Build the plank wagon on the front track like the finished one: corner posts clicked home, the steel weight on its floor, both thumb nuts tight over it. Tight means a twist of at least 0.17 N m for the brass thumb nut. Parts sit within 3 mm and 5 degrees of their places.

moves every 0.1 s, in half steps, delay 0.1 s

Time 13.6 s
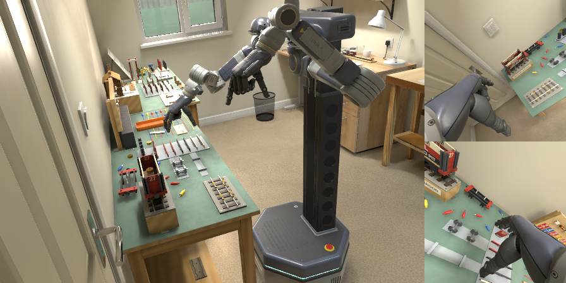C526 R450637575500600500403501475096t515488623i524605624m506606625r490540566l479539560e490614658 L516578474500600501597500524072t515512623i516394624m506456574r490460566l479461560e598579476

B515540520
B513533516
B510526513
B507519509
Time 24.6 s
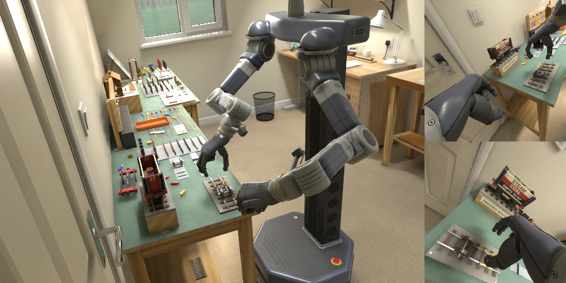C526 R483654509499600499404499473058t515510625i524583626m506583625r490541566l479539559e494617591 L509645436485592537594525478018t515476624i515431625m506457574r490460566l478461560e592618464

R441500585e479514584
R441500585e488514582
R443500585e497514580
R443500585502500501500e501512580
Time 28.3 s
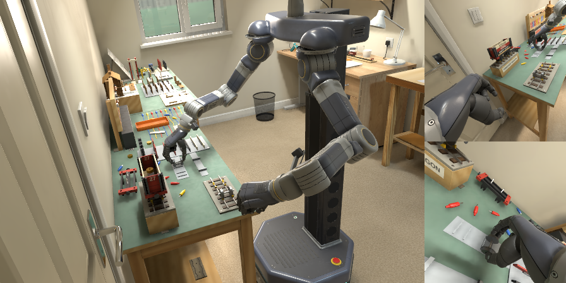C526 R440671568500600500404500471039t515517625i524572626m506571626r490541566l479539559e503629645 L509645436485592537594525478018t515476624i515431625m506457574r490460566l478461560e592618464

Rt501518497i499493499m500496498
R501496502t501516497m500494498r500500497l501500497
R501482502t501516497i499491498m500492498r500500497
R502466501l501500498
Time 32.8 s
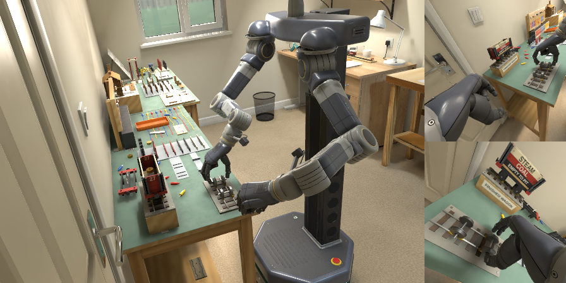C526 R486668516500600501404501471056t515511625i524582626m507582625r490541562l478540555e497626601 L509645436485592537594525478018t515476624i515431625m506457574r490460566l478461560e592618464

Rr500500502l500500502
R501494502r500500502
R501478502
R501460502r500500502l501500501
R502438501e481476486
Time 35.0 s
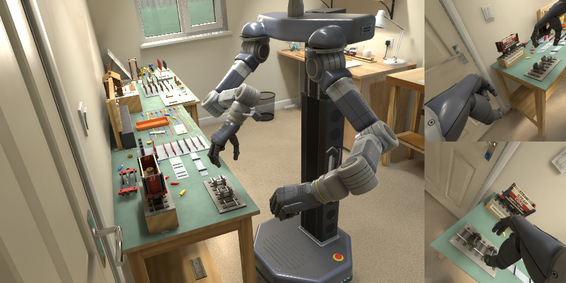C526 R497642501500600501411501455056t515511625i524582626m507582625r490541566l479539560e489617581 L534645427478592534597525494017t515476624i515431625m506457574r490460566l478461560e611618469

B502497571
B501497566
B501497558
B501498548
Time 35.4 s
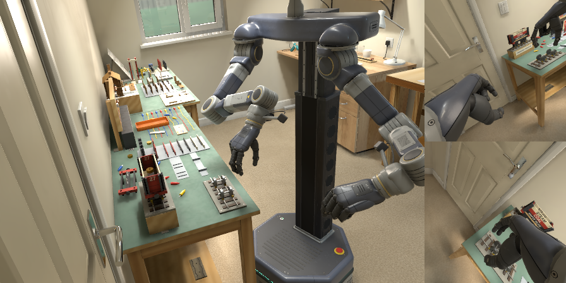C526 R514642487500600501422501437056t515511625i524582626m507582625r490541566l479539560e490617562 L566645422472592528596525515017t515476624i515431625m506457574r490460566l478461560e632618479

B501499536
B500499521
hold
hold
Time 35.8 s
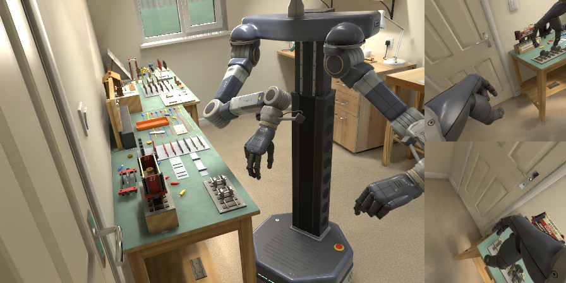C526 R525642480500600501430501429056t515511625i524582626m507582625r490541566l479539560e492617552 L584645422469592525593525526017t515476624i515431625m506457574r490460566l478461560e643618486

hold
hold
hold
R496480505t500494500i500506500m500506500
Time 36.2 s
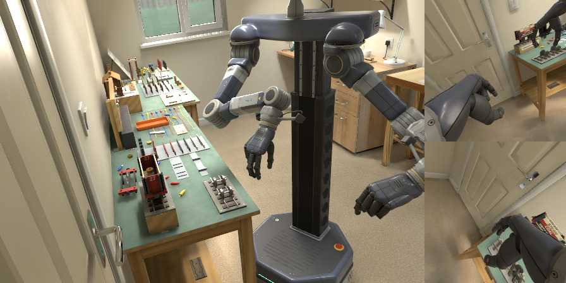C526 R525642480500600501430501429056t515511625i524582626m507582625r490541566l479539560e492617553 L583645422469592525593525526017t515476624i515431625m506457574r490460566l478461560e643618486

R489462507500502500500
R471460514500504500500
R449466522500506500500
R428474533500508500500
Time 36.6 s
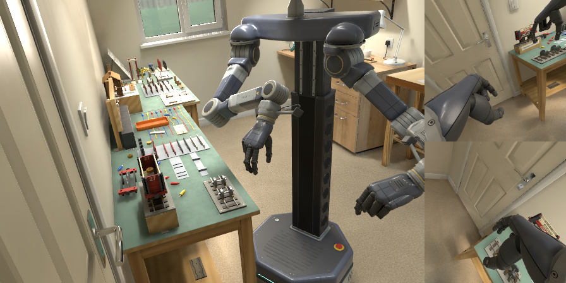C526 R522636481500600501429501430066t515506625i524588626m507588625r490541566l479539560e490615552 L584645422469592525593525526017t515476624i515431625m506457574r490460566l478461560e643618486

R411484540500510500500e453504544
R404488542500512500500e453504553 L499498504
R404488542500512500500e459506553
R406488543500512500500e465506554
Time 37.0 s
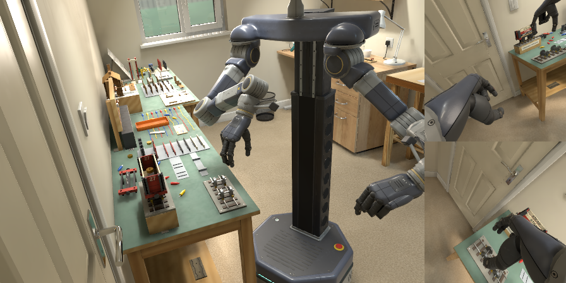C526 R503632489500600500424501435067t515505625i524588626m507588625r490541566l479539560e481616562 L584645422469592525593525526017t515476624i515431625m506457574r490460566l478461560e643618486

R406488543500512500500e467504553
R404486542499512502500e470500552
R404486542499514502500e474500551
R404486542500514500500e477498548
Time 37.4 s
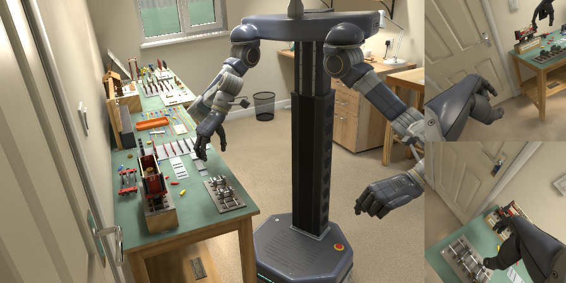C526 R482630498500600500418500443067t515505625i524588626m507588625r490541566l479539560e473617574 L584645422469592525593525526017t515476624i515431625m506457574r490460566l478461560e643618486

R404488542500512500500e477496548
R404488540500512500500
R404486542500512500500
R404486542499512502500
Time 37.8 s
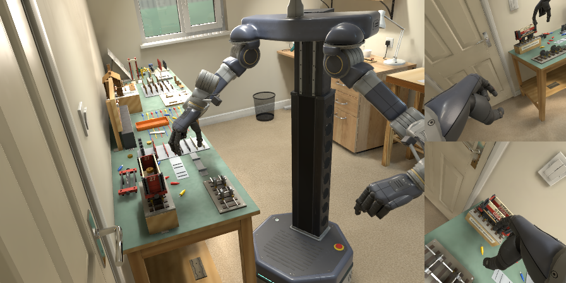C526 R461627507501600500413501451067t515505625i524588626m507588625r490541566l479539560e468617585 L584645422469592525593525526017t515476624i515431625m506457574r490460566l478461560e643618486

R404488542499512502500
R404488542500512500500e483484535
R404488542500512500500e483480530
R404488540499512502500e484482525
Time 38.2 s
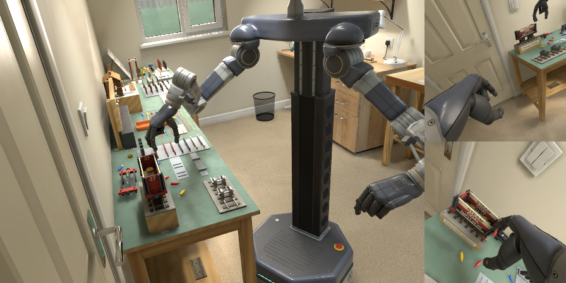C526 R440624515501600500409501459067t515505625i524588626m507588625r490541566l479539560e465615593 L584645422469592525593525526017t515476624i515431625m506457574r490460566l478461560e643618486

R404486540499512502500e485480521
R406486543500512500500e484476518
R406488543500514500500
R406496541499514502500
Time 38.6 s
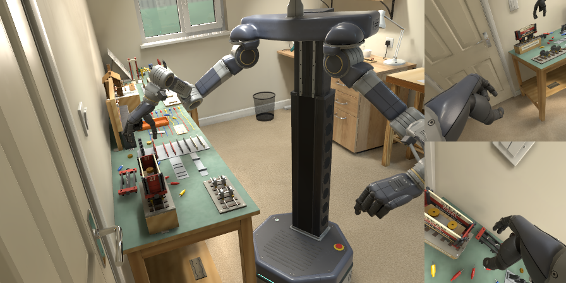C526 R419622524501600500405501467067t515505625i524588626m507588625r490541566l479539560e462610598 L583645422469592525593525526017t515476624i515431625m506457574r490460566l478461560e643618486

R409508540499512502500
R423530535499510502500
R439552528499508502500
R463578518e514524510
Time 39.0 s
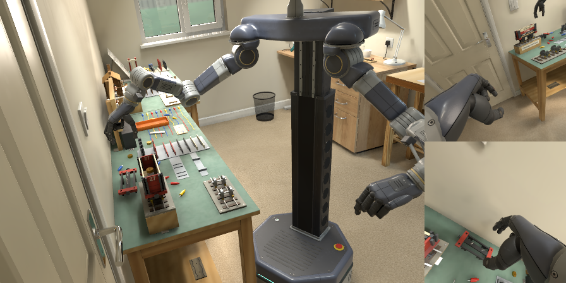C526 R399624532501600500403501476068t515505625i524588626m507588625r490541566l479539560e460607600 L583645422469592525593525526017t515476624i515431625m506457574r490460566l478461560e643618486

R480594511499502502500e520534510
R493602504e525540507
R499602502e526538504
R504594501
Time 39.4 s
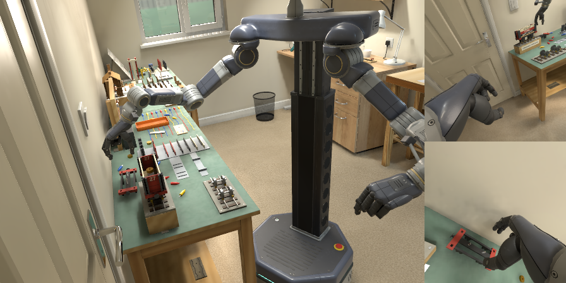C526 R393644535500600500402500478068t515505625i524588626m507588625r490541566l479539560e464614602 L583645422469592525593525526017t515476624i515431625m506457574r490460566l478461560e643618486

R504580501
R502558501
R501538502
R501518502
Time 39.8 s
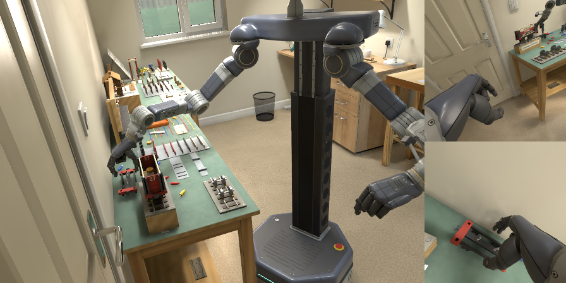C526 R393661535500600500402500478068t515505625i524588626m507588625r490541566l479539560e469620601 L583645422469592525593525526017t515476624i515431625m506457574r490460566l478461560e643618486

hold
hold
hold
hold
R500512500
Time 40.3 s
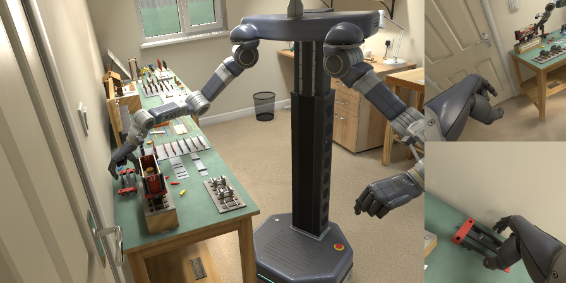C526 R393664535500600500402500478068t515505625i524588626m507588625r490541566l479539560e469621601 L583645422469592525593525526017t515476624i515431625m506457574r490460566l478461560e643618486

R500528500498502499500
R500532500
R500524500
R501514502
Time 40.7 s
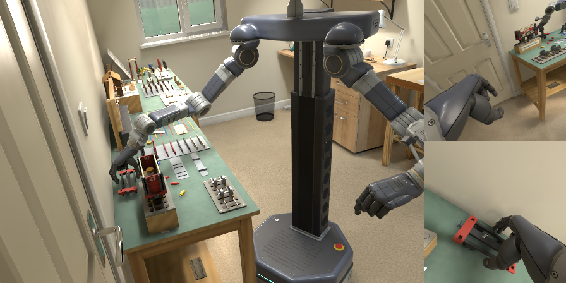C526 R393669534500600499402500479068t515505625i524588626m507588625r490541566l479539560e470622601 L583645422469592525593525526017t515476624i515431625m506457574r490460566l478461560e643618486

R501504502
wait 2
Rt500504500i500496500m500495500
hold
Rm500495500
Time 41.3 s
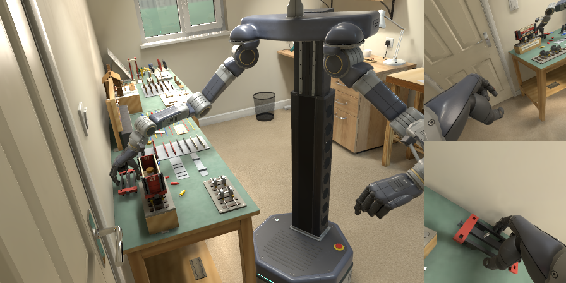C526 R393671534500600500402500479066t515506625i524587626m507587625r490541566l479539560e471622600 L583645422469592525593525526017t515476624i515431625m506457574r490460566l478461560e643618486

Rt500504500i500496500m500495500
Ri500496500m500495500
Rt500504500i500496500m500495500
Rt500499500i500495500m499500500
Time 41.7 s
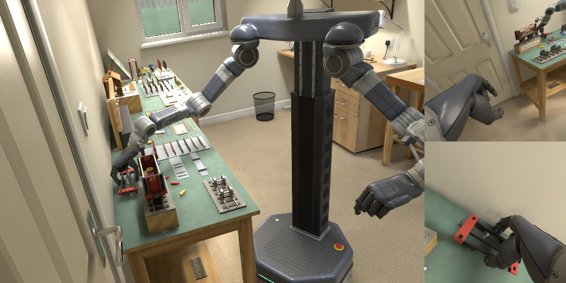C526 R393671534500600500402500479056t515510625i524582626m507581626r490541566l479539560e471622600 L583645422469592525593525526017t515476624i515431625m506457574r490460566l478461560e643618486

Ri500495500
Rt500505499i499498499m500497499
Rt501518498i499494499m500491498r500500497l500501498
Rt502529495i499489498m500486496l501500497
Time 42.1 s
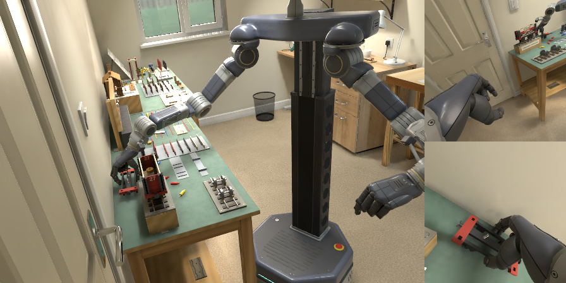C526 R393671534500600500402500479056t515509625i524579626m506580625r490541566l479539560e471622600 L583645422469592525593525526017t515476624i515431625m506457574r490460566l478461560e643618486

Rt502530495i499487498m500485496
R501488502t502530494i499484497m500483496r500500497l501501497
R501470502l501500497
R499442502i499485498r500500497e484480506
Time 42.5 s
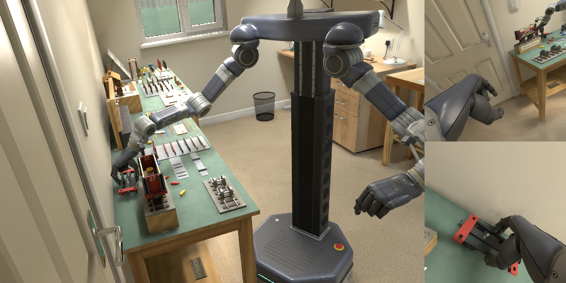C526 R393670534500600500402500479052t515512624i524579625m507579625r490541563l479539557e471622600 L583645422469592525593525526017t515476624i515431625m506457574r490460566l478461560e643618486

R501418502t502531494m499484496r500500497l500500498
R501402502
R501396502r499500497l500500498
R509396498501498498500
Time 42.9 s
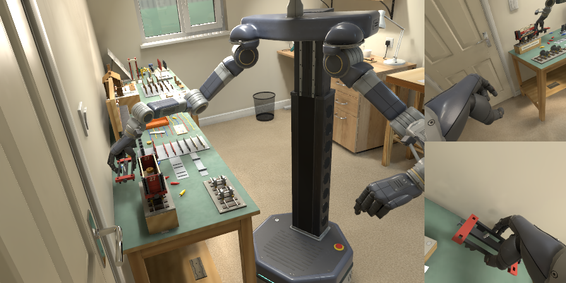C526 R393654534500600499402500479052t515511624i524579625m506579625r491540559l479540554e467618602 L583645422469592525593525526017t515476624i515431625m506457574r490460566l478461560e643618486

R521400494501496498500r500501498l500501498e474462496
R538412486500494500500e480470498
R558428482500490500500e490484497
R577448473500486500500r499501499l500501499e498496493
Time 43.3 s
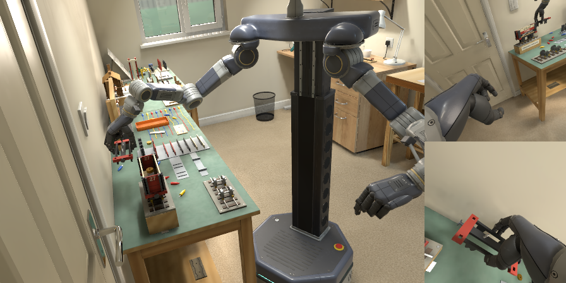C526 R397632533500600500403500477052t515511624i524579625m506579625r490541557l479540552e462611601 L583645422469592525593525526017t515476624i515431625m506457574r490460566l478461560e643618486

R589468468500484500500e505506491
R596484466501484498500e508514488
R598492467501484498500r500502499e510516486
R598494467501482498500e509514484
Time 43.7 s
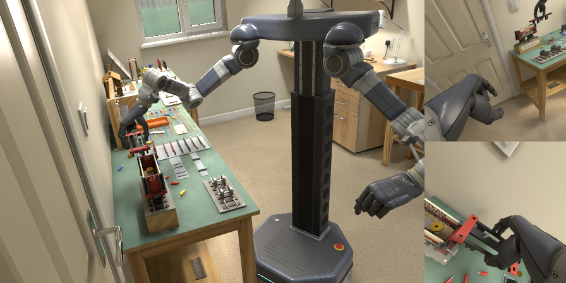C526 R416624526500600499406500466052t515511624i524579625m506579625r490542556l478541551e463612600 L584645422469592525593525526017t515476624i515431625m506457574r490460566l478461560e643618486

R598494467501482498500e508510479
R598494465501482498500e507508475
R604496458501480498500e507506469
R619502452501476496500e509506463
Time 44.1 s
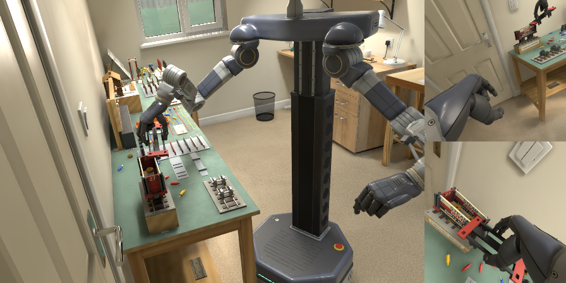C526 R434622520498600500410498457053t520514625i522584625m504580625r490543556l478541551e465614596 L583644422469592525593525526017t515476624i515431625m506457574r490460566l478461560e643618486

R616498455501480498500t500519494i500482497m501485497e510504459
R603492462501482498500t500510497i499488498m500490499e509498457
R576494475501486498500t497487506i501502502m501503504r500497510l501498509e507496462
R532498491501492498500t497486507i501504503m500503504
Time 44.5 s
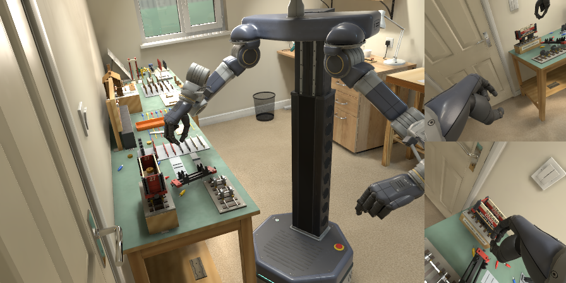C526 R460622509499600500418499443000t518545617i523559622m506558621r490543556l478541551e467615588 L584645421469592525593525526017t515476624i515431625m506457574r490460566l478461560e643618486

R504500501t498490505i501503502m500501503r500498509
Rt500501502i500498501m500497501
Rt500505500i500496500m500496500
Rt500505500i500496500m500495500
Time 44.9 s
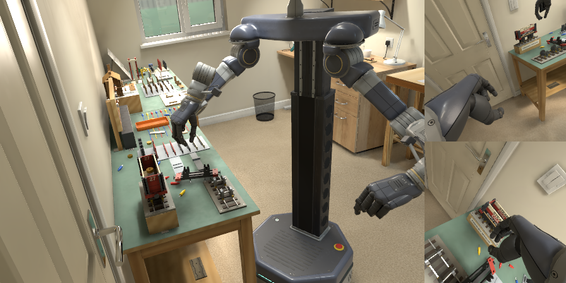C526 R463622508500600500420500440012t515533624i523562625m506560625r490540566l479539559e467615585 L583645422469592525593525526017t515476624i515431625m506457574r490460566l478461560e643618486

Rt500505500i500495500m500495500
Rt500504500i500495500m500495500
Rt500500501i500499500m500501500
R499504510498496501500t500487500i500511500m500513500
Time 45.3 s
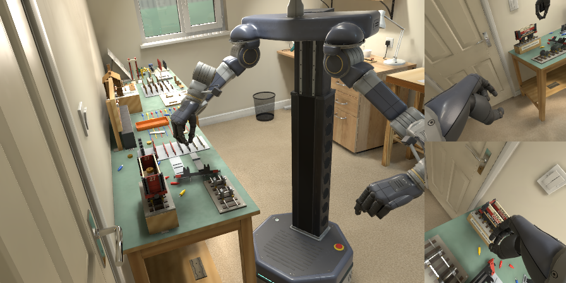C526 R464622508500600500420500440001t515539624i523556625m506554625r490540566l479539560e467615585 L584645422469592525593525526017t515476624i515431625m506457574r490460566l478461560e643618486

R497510518495490503500t500478500i500520500m500522500
R493518529490482505500t500473499i500526500m500527500
R492526541486474506500t500472500i500527500m500527500
R490528549483470507500
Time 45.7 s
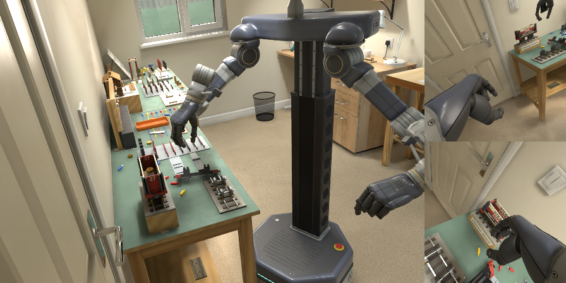C526 R463624511498600497425496434038t515521625i524574626m506574625r490540566l479539560e469619592 L584645422469592525593525526017t515476624i515431625m506457574r490460566l478461560e643618486

R490530549483470507500t500489500
R491532550483470507500
R492532548483470507500e584546582
R490530547483468507500
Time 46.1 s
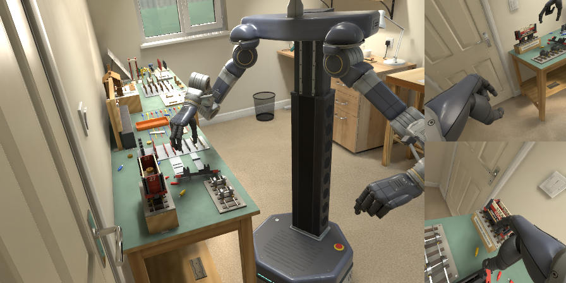C526 R460631520495598483442483420075t515502625i524592626m506592625r490540566l479539560e482632613 L584645422469592525593525526017t515476624i515431625m506457574r490460566l478461560e643618486

R488530548483468507500
R485532550483470507500
R485532550483470507500
R487532550483470507500
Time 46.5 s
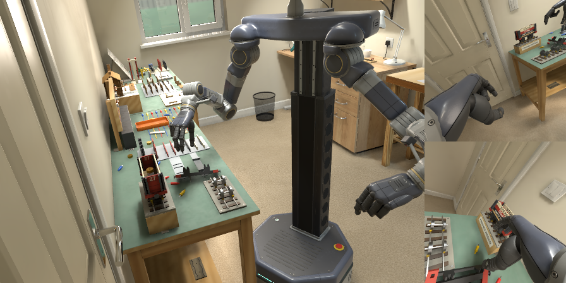C526 R458637530495595469463469412076t515501625i524592626m506592625r490540566l479539560e502639625 L584645422469592525593525526017t515476624i515431625m506457574r490460566l478461560e643618486

R487532550483468507500e548510508
R488532548484468510500e535510496
R488532547484470510500e522508488
R487534542485472508500e510506486
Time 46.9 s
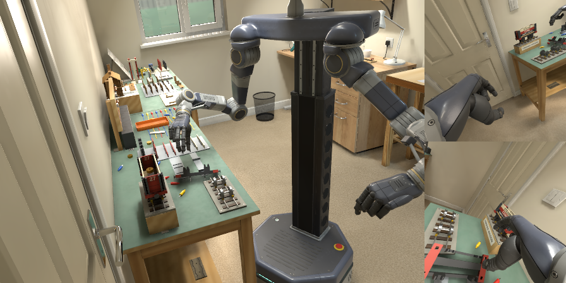C526 R456644539498590456486456411076t515501625i524592626m506592625r490540566l479539560e514642626 L584645422469592525593525526017t515476624i515431625m506457574r490460566l478461560e643618486

R490536534488476507500e500506485
R494546519490482505500e503508476
R496558505493486502500e506510466
R499556498498492501500e508508467
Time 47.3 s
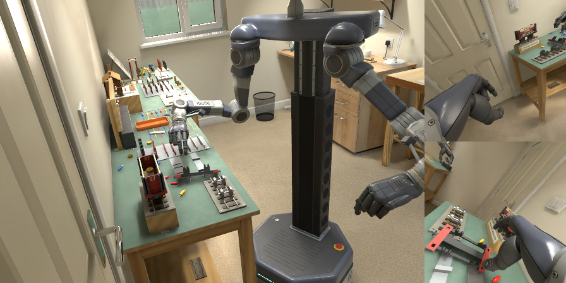C526 R454653546502585447504447415076t515501625i524592626m506592625r490540566l479539560e516644622 L583645422469592525593525526017t515476624i515431625m506457574r490460566l478461560e643618486

R502542494e508508473
R501522496e505504485
hold
R499500502
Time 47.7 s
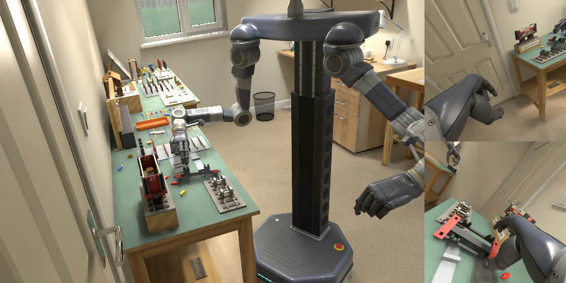C526 R454662544504584446508446416076t515501625i524592626m506592625r490540566l479539560e518645616 L583645422469592525593525526017t515476624i515431625m506457574r490460566l478461560e643618486

hold
Ri500499500m500498500
R501506498t500501500m500499500
R502516492t500509501i500495501m500495500r500500498l500500499
R502524486t500503500i500497500m500498500r500499500l500499500
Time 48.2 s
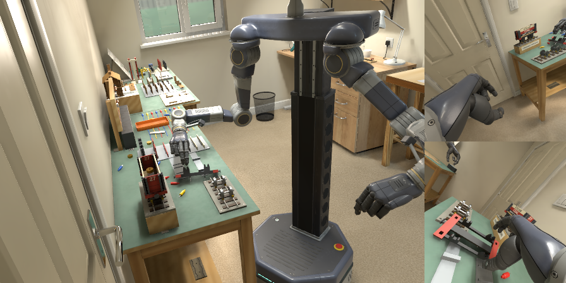C526 R453663544503584446507446416075t515501625i524592626m506591625r490540566l479539560e518645616 L584645422469592525593525526017t515476624i515431625m506457574r490460566l478461560e643618486

R503524484t500507500i500496500m500495500r500500499l500500499
R502522488t500495499i500502499m500501500r500500501l500500501
R500518492t500498499i500501499
R501510496i500501500
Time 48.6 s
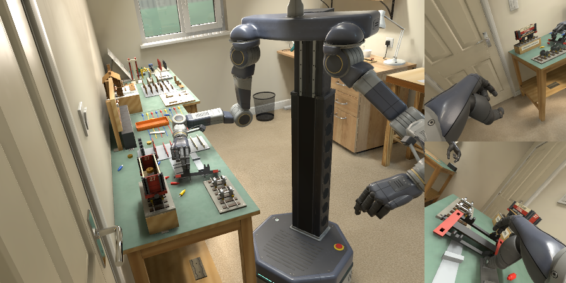C526 R454668541503584446507446416065t515507625i524588626m506587625r490540565l479539559e518645615 L583645422469592525593525526017t515476624i515431625m506457574r490460566l478461560e643618486

R500502500
hold
hold
Rt500506500i500496500m500495500
hold
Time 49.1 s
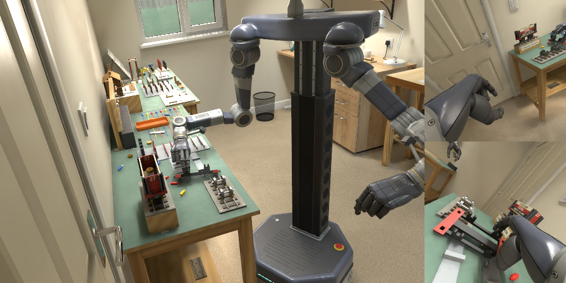C526 R454669540503584446507446416069t515504624i524589626m506589625r490540566l479539560e518645615 L584645422469592525593525526017t515476624i515431625m506457574r490460566l478461560e643618486

Rt500506500i500496500m500495500
Rt500505500i500496500m500495500
Rt500505500i500496500m500495500
Ri500496500m500495500
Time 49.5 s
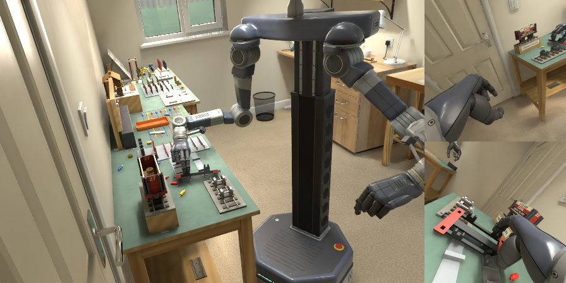C526 R454669540503584446507446416057t515511624i523583626m506583625r490540566l479539560e518645615 L584645422469592525593525526017t515476624i515431625m506457574r490460566l478461560e643618486

Rt500499500i500495500m500501500
Rt500508500i500497500m500497499r500500499l500500499
Rt501519498i499493499m500491498r500500497l500500497
Rt502530494i499488498m500486497l501500497
Rt502529494i499486498m500486497r500500497
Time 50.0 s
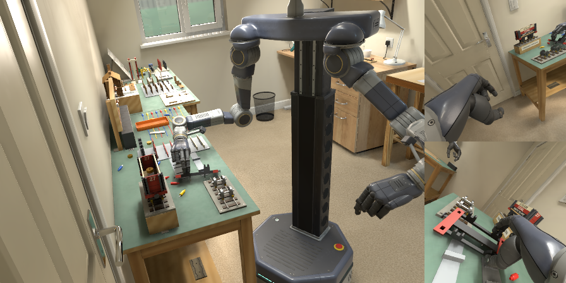C526 R454669540503584446507446416054t515513624i524582626m506582625r490540565l478539559e518645615 L584645422469592525593525526017t515476624i515431625m506457574r490460566l478461560e643618486

Rt502530494i499485498m500484497r500500497l501501498
Rl501500498
Rr500500497l500500498
Rt502530493r500500497l500500498
Li500499500
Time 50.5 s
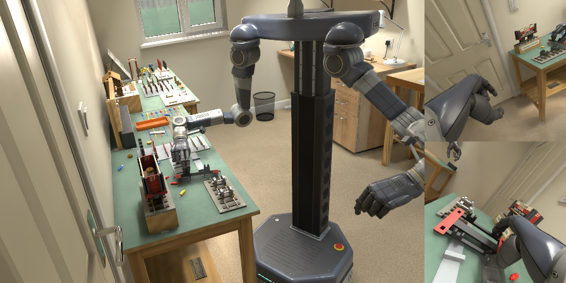C526 R454669540503584446507446416052t515514624i524581625m507581625r490540561l479540555e518645615 L584645422469592525593525526017t515476624i515431625m506457574r490460566l478461560e643618486

Rr500501497l500501498 Lt500506502i500492502m500500507
Lt500517502i500480502m499492528
Lt500528500i503472500m498466546
Rr500501499l500501498 Lt500529498i507475498m499445542
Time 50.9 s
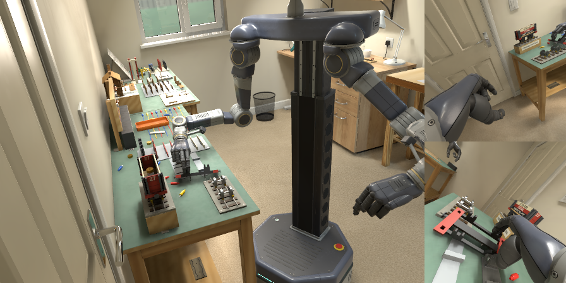C526 R454669540503584446507446416052t515514624i524581625m507581625r490541558l479540553e518645615 L584645422469592525593525526028t515482626i515421627m506457584r490460566l478461560e643618486

Lt500521497i506483497m501447523
Li505492498m501467505
Rr499501499 Lm501486500
hold
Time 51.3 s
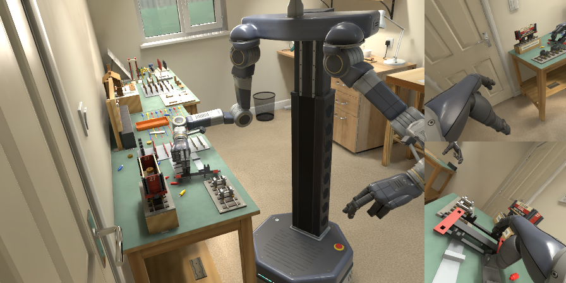C526 R454669540503584446507446416052t515514624i524581625m507581625r490542557l478541551e518645615 L584645422469592525593525526096t515511623i522395625m506399626r490460566l478461560e643618486

R501496502 L496496505t500495501i501505501m501506500
R501482502 L487492515503500503500t500491501i501512501m501511499
R499464502 L473486527508500509500t500491501i500512500m500511499
R499442502 L458480544512500514500t500493501i500504500m500505500
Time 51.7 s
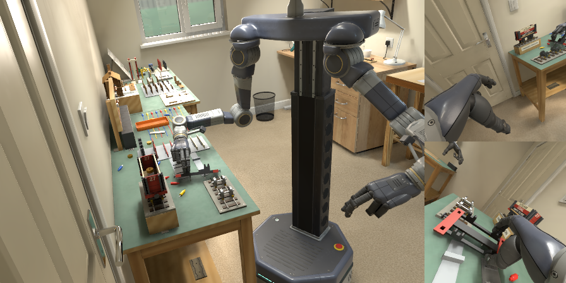C526 R454668540503584446507446416052t515514624i524581625m507581625r490542556l478542551e518645615 L582644423468591526593525526092t515507624i524401626m506401625r490460566l478461560e642619486

R502424501499500498500 L446474555516502517500t500496500i500499500
R504418499498498493500 L438470561517502520500t500485501i500507501m500508500r500500499l501500499e487528523
R505422497495498488500 L435470562517500520500t500498500i500503500m500502500r500500501l501500500e486528525
R506438493491498481500 L437470563518500518500t500486500i500508500m500508499r500500499l500500499
